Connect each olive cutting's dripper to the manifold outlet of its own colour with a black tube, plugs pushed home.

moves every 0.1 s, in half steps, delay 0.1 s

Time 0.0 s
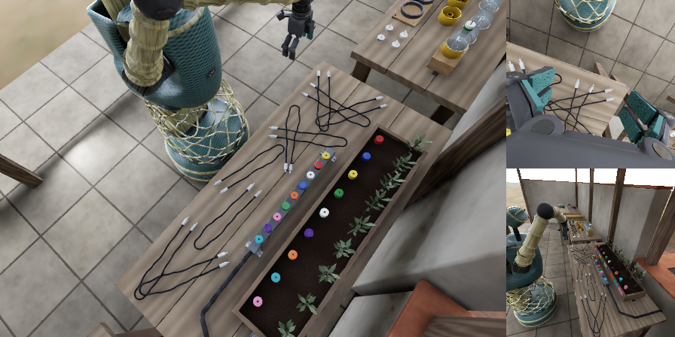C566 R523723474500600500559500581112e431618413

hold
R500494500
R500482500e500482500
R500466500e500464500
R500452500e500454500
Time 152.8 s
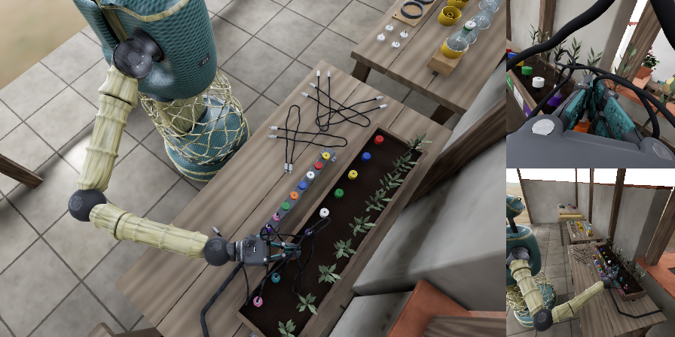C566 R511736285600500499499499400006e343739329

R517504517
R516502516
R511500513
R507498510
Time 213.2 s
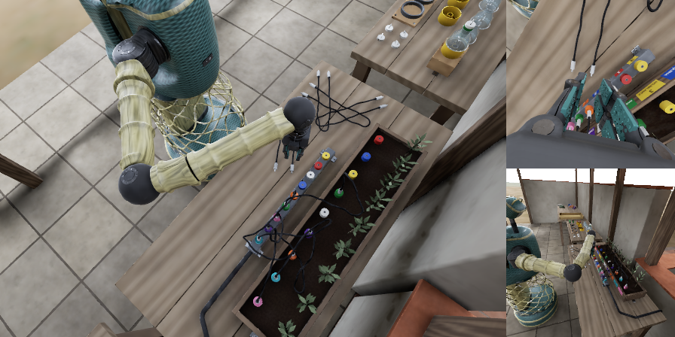C566 R515735367500600501598500483026e404697325

R501514498498490499500
R500508500
R499504502500500500500
hold
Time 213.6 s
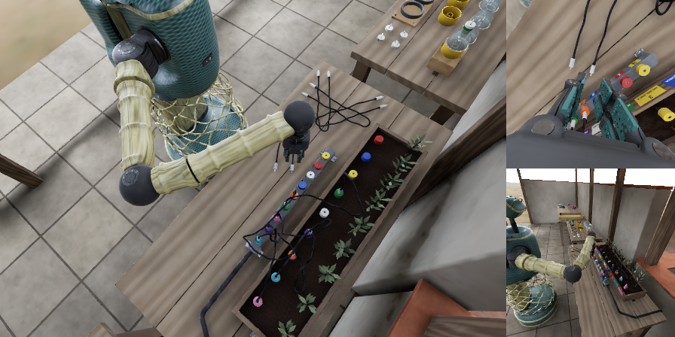C566 R515738367500600500599500487026e403698325

hold
hold
R502502504500500500493
R503508510
R504518518
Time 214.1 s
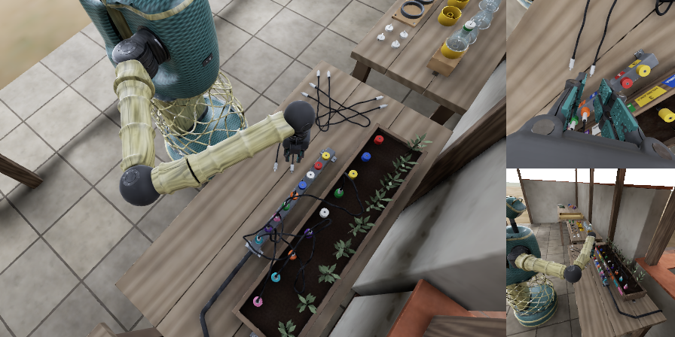C566 R515738368500600501599500487020e404698325

R505526521
R505540521
R505554521
R504568518500498500500e506532499
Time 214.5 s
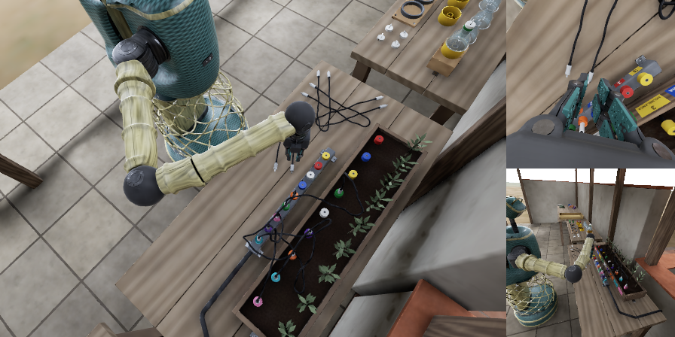C566 R516747372500600501599500487019e406701326

R502574514e507536500
R501572508e503534500
R499566504
R499554502
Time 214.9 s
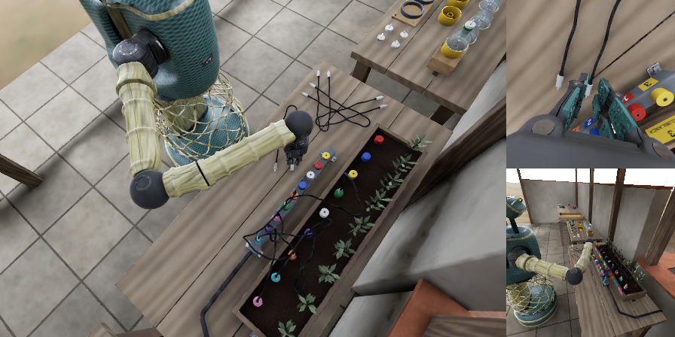C566 R517763374500600501599500488019e407709325

R500540500
R500524500
R499514502
R499508502
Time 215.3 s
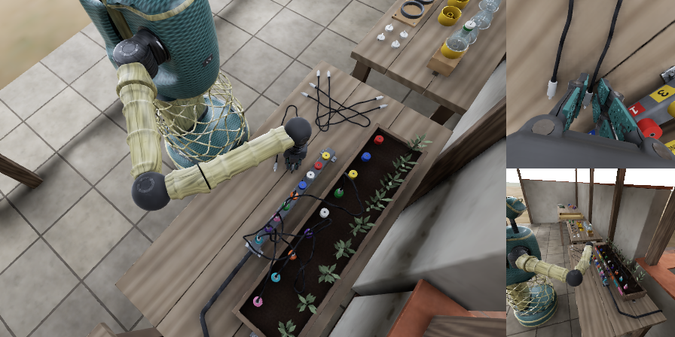C566 R517769374500600501599500488019e407711325

hold
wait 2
R502500501500500500481
Re502506501
hold
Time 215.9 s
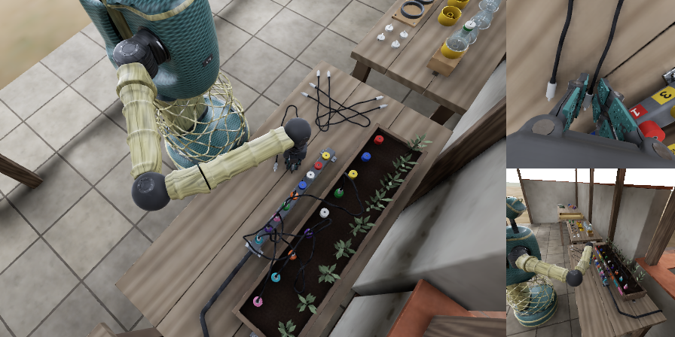C566 R517770374500600501599500488016e407712325

hold
hold
hold
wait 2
R500486500
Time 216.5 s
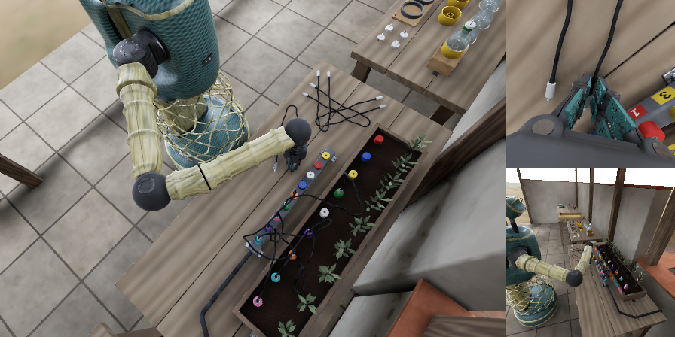C566 R517770374500600501599500488011e407712325

R500470500
R500448500500502500500
R501430498500508500500e502472501
R503424495499532502500e502468501
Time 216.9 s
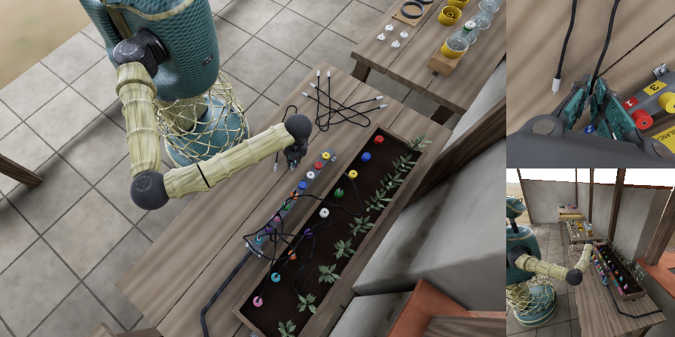C566 R517759374500600501599500485011e406707325

R504428491499558502500e502470501
R504442491500570500500
R506456492500572500500
R506466492500572500500
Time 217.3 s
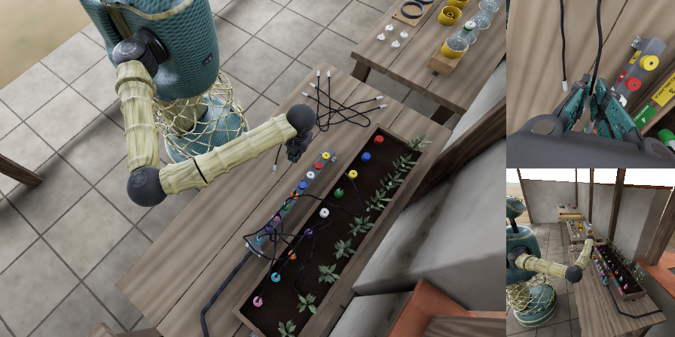C566 R518747372500600501580500441011e407701326

R506468492500574500500e503486502
R504472491501574498500
R505474489501572496500
R507476490503572490500
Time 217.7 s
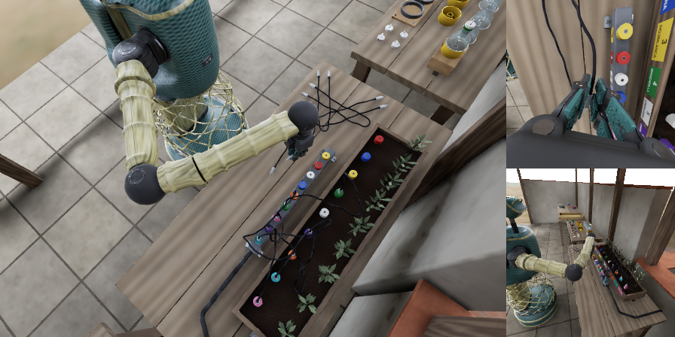C566 R519740369502600501537500407011e406697326

R507478490503572485500e475496494
R507478487501570478500e470500493
R508480486499568474500e467496494
R508482489494568471500e463492493
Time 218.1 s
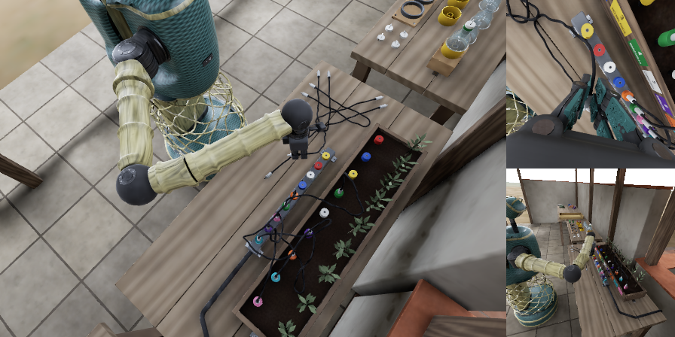C566 R520736367516599497485500401011e400696325

R508480486491566469500e469492495
R509480484484564467500e478492496
R510482483478562465500e493490500
R510484483473558466500e506488502
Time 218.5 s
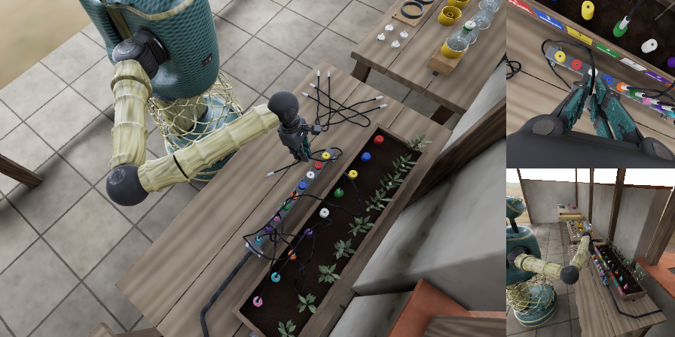C566 R522732363534591475440500420011e396694324

R510482480467556467500e527488507
R510484475462554468500
R511484474454550467500
R514484470448542470500
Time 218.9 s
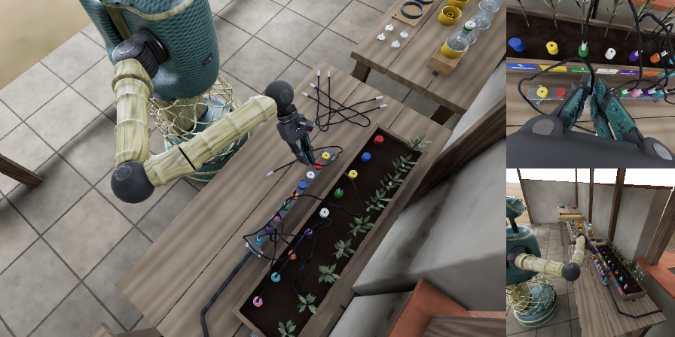C566 R524728357537569438414501449011e403691326

R513484468441534472500
R515484462434522472500
R519488452431512473500
R527496435436504476500
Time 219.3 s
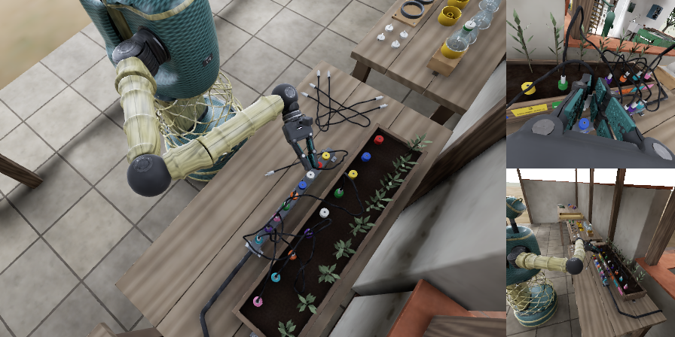C566 R528725349534525409406501465011e414689329

R533506420445500480500
R533518413465500490500
R531526416
R525528431
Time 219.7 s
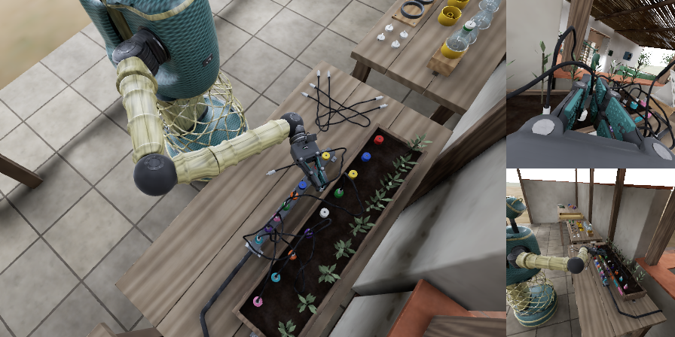C566 R535728331535497406406501465011e416691330

R519524450
R513518465
R506512477
R503508490500500500500
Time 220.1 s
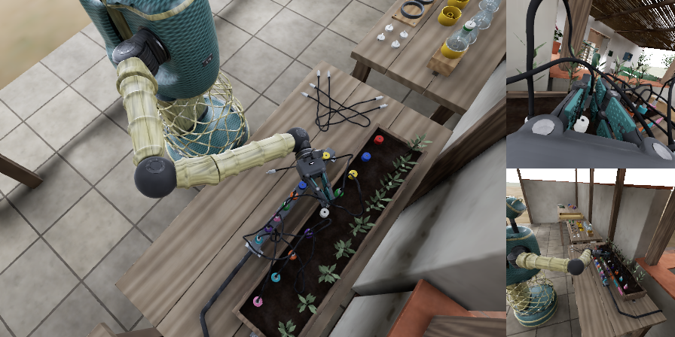C566 R538732323535498406406500465011e415693329

R502504494
hold
hold
hold
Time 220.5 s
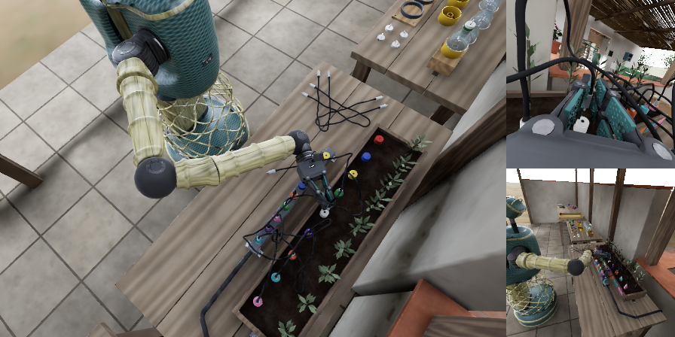C566 R538733322535498406406500465011e415694329

hold
hold
R500504500
R497510500
R496516499
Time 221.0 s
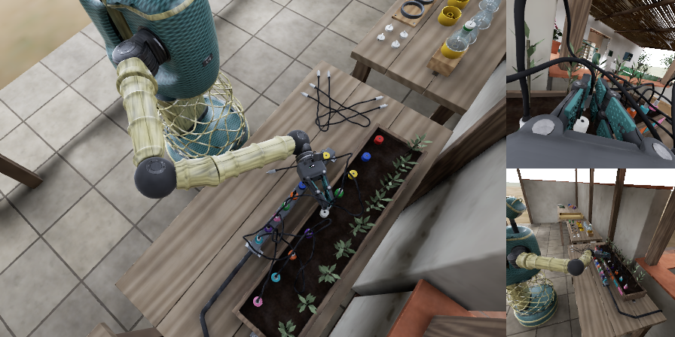C566 R538733322535498406406500465011e415694329

R496520499
R498520499
R500518500
R502514501
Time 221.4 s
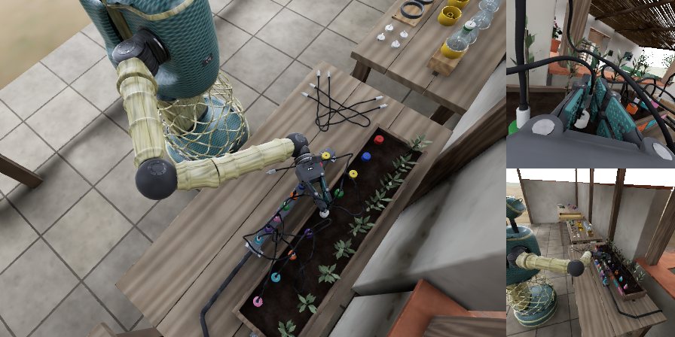C566 R538738322535498406406500465011e415696329

R500512500
R500512500502500501500
R499514502
R500516500
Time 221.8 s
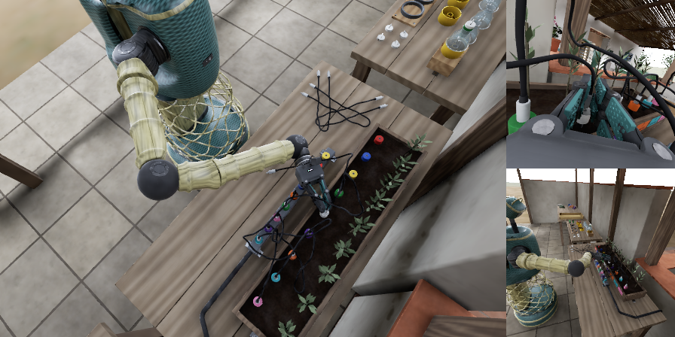C566 R538740322535497406406501465011e416697329

R500516500503500502500
hold
R500514500
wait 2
R501526498508500503500
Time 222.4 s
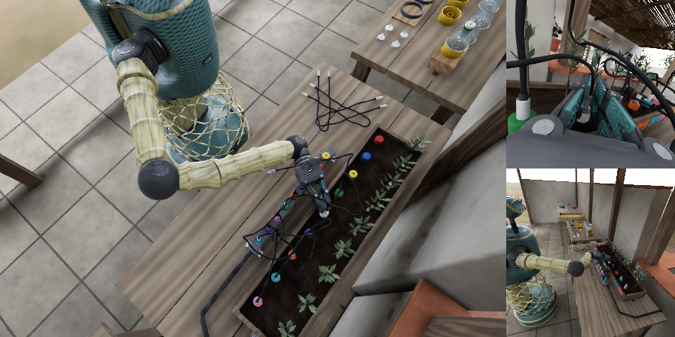C566 R537740322535497406406500465011e416698329

R501538498509500504500
R502542497511500505500
R502542497511500505500
R502538497
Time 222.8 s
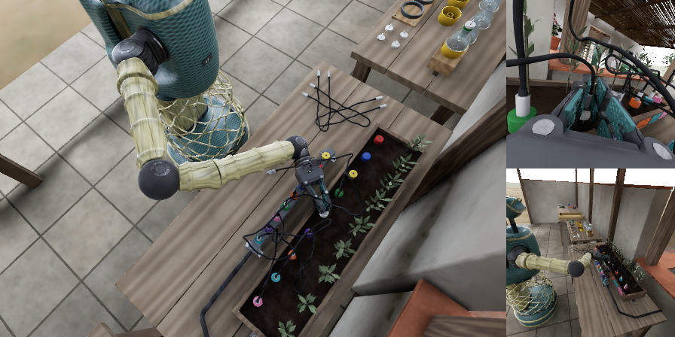C566 R538742321534499406406501466011e416699329

R501536498
R501526498506498502500
R500514500503498502500
R500504503500500500500
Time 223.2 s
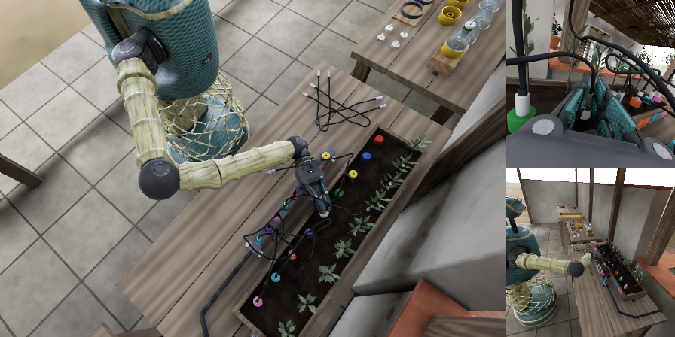C566 R538742321535499406406501465011e416699329

R500496503498500499500
R500494503
R500492503
hold
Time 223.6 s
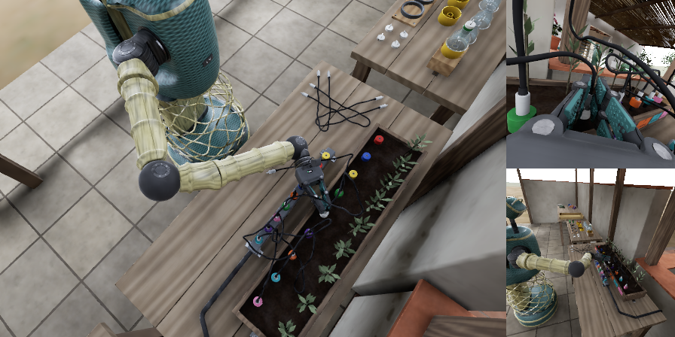C566 R538742321535499406406501465011e416698329

hold
R500492503497500500515
hold
R499496504498500499500
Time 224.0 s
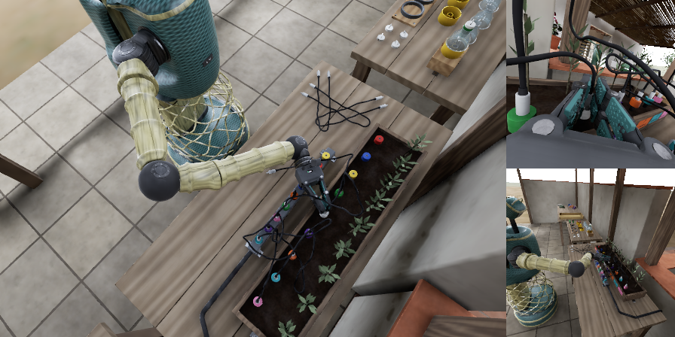C566 R538741321535498406406500465022e416698329

hold
R498504503
R496500512
R490500527
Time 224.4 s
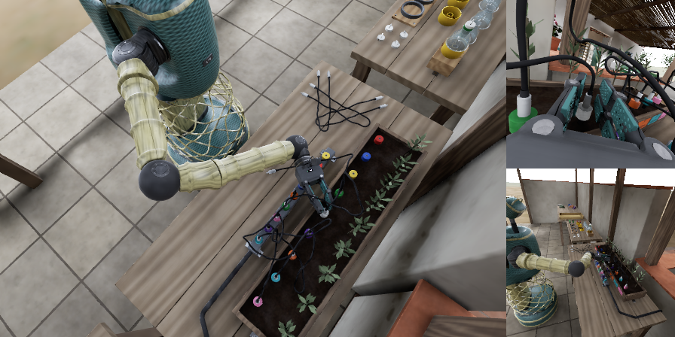C566 R537741322535498406406500465026e416698329

R485500546
R474496570
R464490598
R455484611506500502500
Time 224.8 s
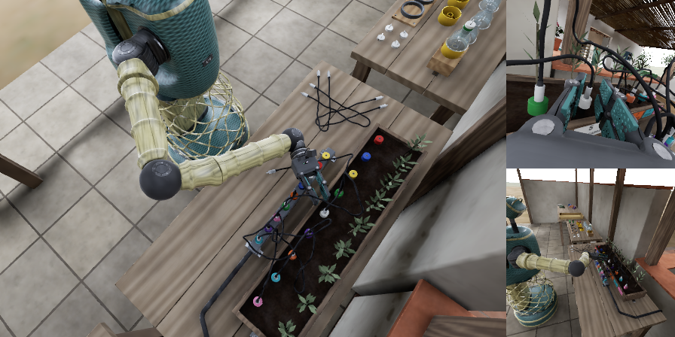C566 R533741334535498406406500465026e418697330

R452478608514500505500
R453480589529498511500
R461486565548494519500
R469492544557486526500
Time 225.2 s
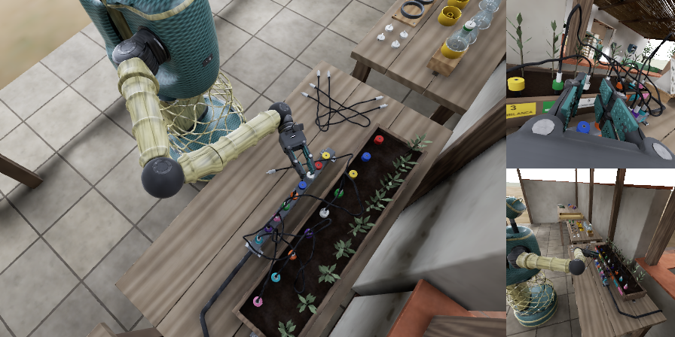C566 R523737356536515408407500463026e416696329

R472494532561476529500
R474496523557470531500
R473498520554466531500
R474498519552462534500e414500485
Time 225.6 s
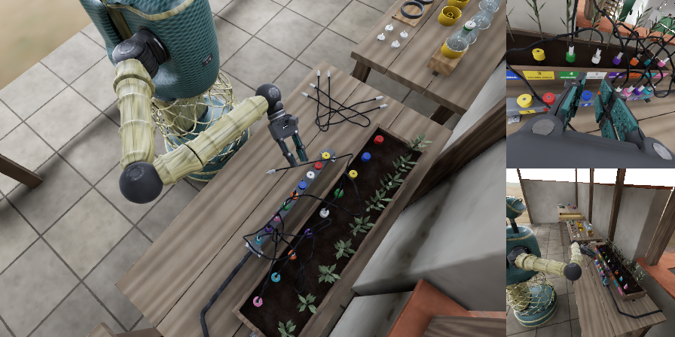C566 R516736362542559431415499447027e398694325

R476498517546458538500
R476500513544456539500
R475500511540456541500
R470500508533454543500
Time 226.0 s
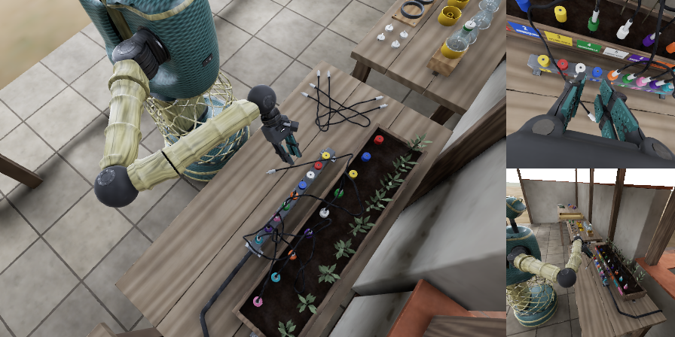C566 R511737366537587468436499423027e386693323

R470500508527450544500e498504499
R467500506523446544500
R463504503517444542500
R463504500509444531500
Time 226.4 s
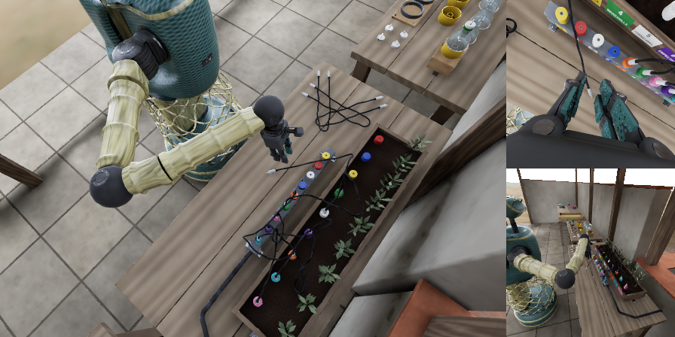C566 R503737367513599495469499405026e386693323

R466504500505446521500
R470502498503454510500e487508498
R475502497500466503500e482512497
R482500497499476502500
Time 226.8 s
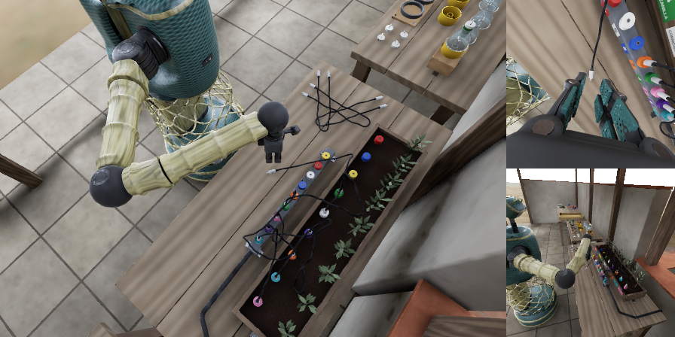C566 R496738367501600501506500400026e384695323

R491498499500484500500
R497498500500492500500
R497498500
hold
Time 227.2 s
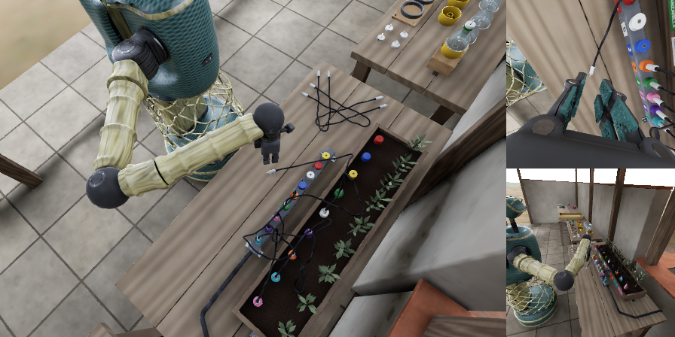C566 R494738366501600500516500401026e383695323

hold
hold
R504504501
R509508501
R516518502
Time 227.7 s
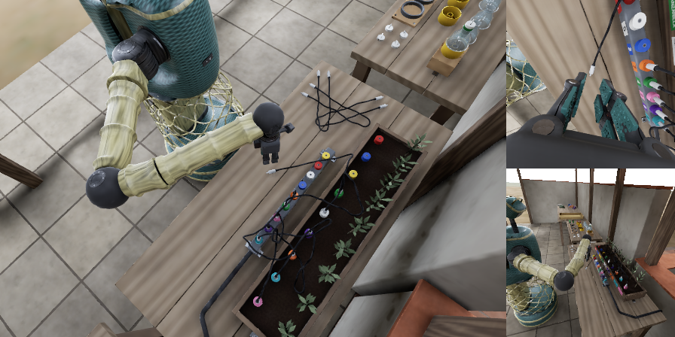C566 R495738366501600500516500401027e383695323

R520528502
R520542502
R520554502
R516568502500498500500e516532499
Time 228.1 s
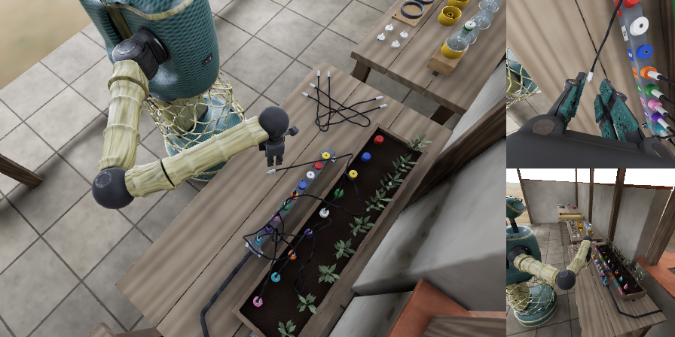C566 R499746366500600500516500401027e387698323

R510576503e513534499
R506574502500500500500e504532498
R503566502e501526498
R500556503e503526500
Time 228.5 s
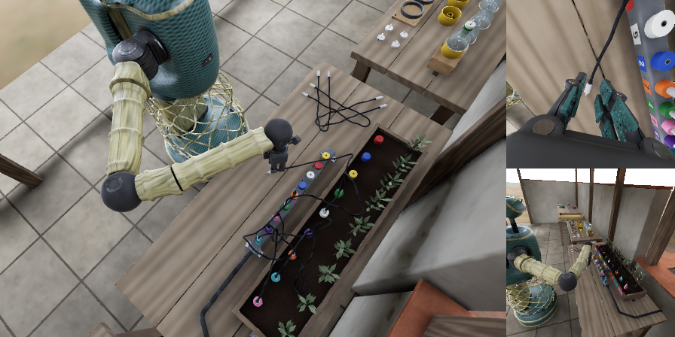C566 R501762367500600500516500401026e389705322

R499540502
R499526502
R500514500
R500506500
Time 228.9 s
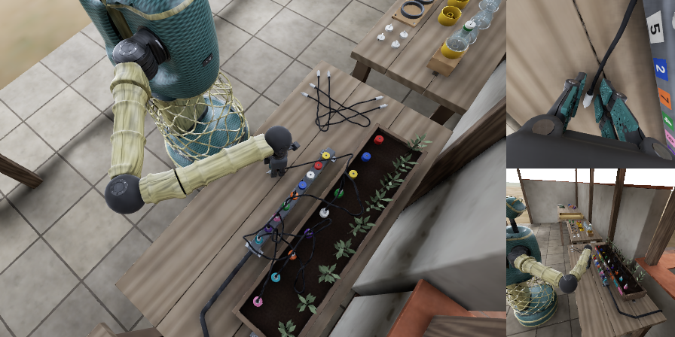C566 R501770367500600500516500401026e389708322

hold
hold
hold
R502502501500500500474
hold
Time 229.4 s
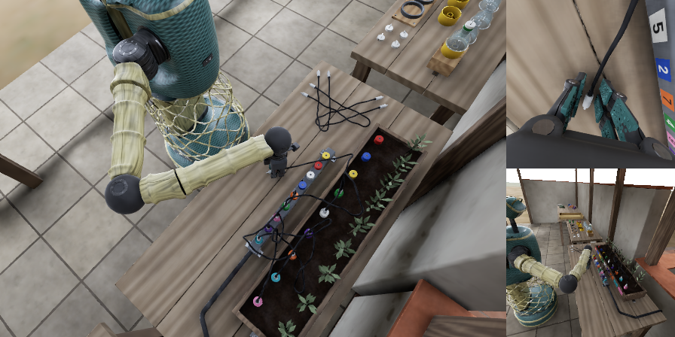C566 R501770367500600500516500401026e389708322

hold
R499500502
hold
hold
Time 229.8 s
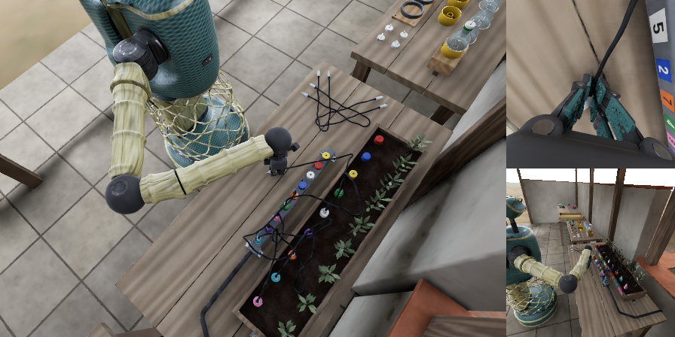C566 R501770367500600500516500401011e389708322

hold
hold
R502488501
R502472501
R503448502
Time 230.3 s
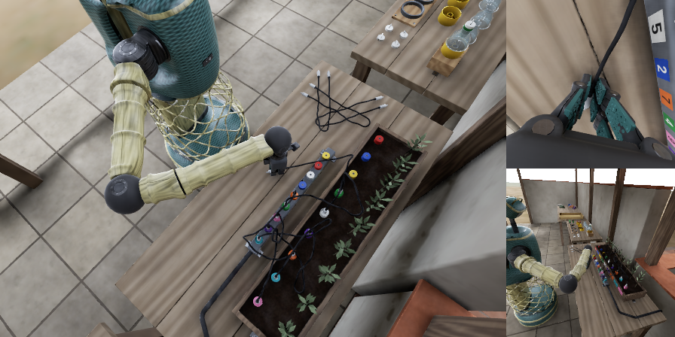C566 R501768367500600500516500401011e389706322

R505428503500504500500
R513418507500520493500e499470502
R519418508502536484500e486476500
R518438506500540473500e476486500
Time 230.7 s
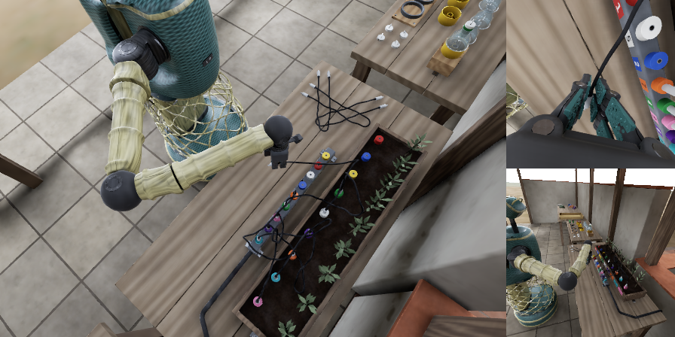C566 R503751368506600500502500400011e388700323

R519454504497540466500e465496497
R519468504495538462500
R519474501492536460500
R519478501489534457500
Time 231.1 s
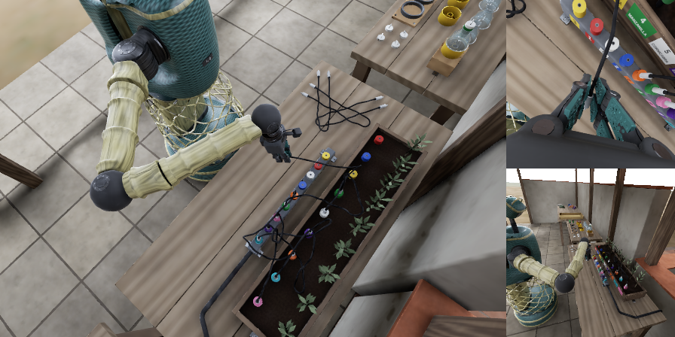C566 R508743368532594491473500404011e381699322

R519480501484532457500
R520482500481530457500
R520482500479530458500e503516500
R521484498476528458500e511520498
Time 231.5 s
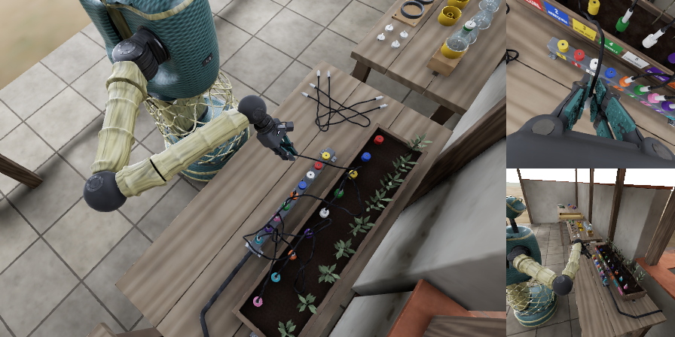C566 R512739368555578469451500413011e378701322

R521486498473524459500e524524500
R522484496471522457500
R526486494469518458500
R529492491466512458500
